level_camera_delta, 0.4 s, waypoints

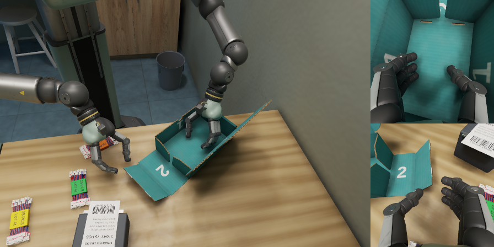R -144 659 370, 54 67 -52, -70 1 -71, 36, tips 0 -27 145, 23 26 146, 0 26 146, -23 26 147. L 103 687 493, -25 81 -54, -78 16 61, 59, tips 0 39 145, 23 -37 146, 0 -38 147, -23 -35 147. Base. Camera 1515, 7 77 63, 100 -9 0

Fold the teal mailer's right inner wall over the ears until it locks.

R530513486500500500501t500499500i500500500m500500500r500499500 L498516502503501504502t500501500i500500500m500500500r500485503 B500500500
